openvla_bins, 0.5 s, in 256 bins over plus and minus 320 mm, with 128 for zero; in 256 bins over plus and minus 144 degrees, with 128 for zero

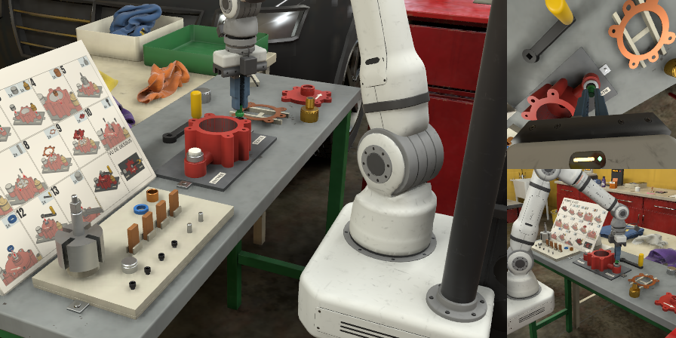R -31 -148 1407, -2 90 44, 84 -22 49, 10. Camera 558, 1 -90 -44

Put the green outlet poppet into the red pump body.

127 131 130 128 128 128 0
